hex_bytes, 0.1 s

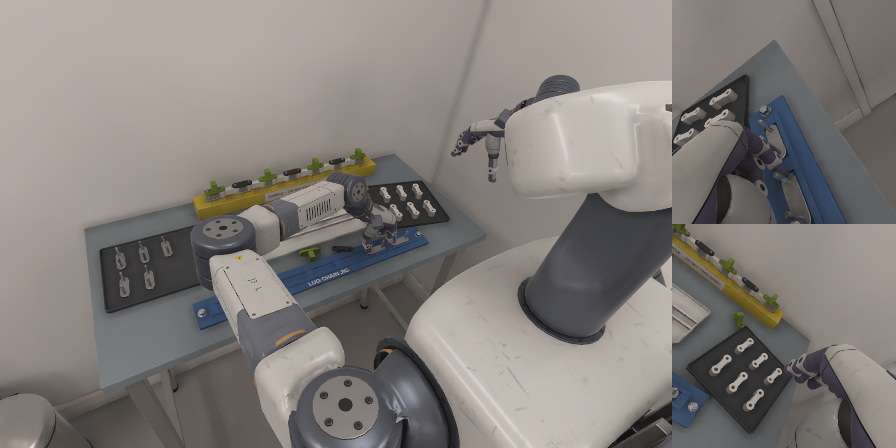R 361 457 747, 0 100 0, -49 0 87, 96, tips 15 -12 123, 21 106 124, 4 106 125, -13 107 122, -28 104 102. L 162 682 687, 2 100 -5, -87 0 -49, 25, tips 14 -19 124, 15 -75 125, 6 -44 68, -10 -42 60, -22 -40 54. Base. Camera 712, 5 67 74, 100 -8 0

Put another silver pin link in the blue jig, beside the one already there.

800800800800800800000800800800800800800800800800800800800800800800800800800800800800AEE80281F8018037E2802800800800800800800800800800800800800
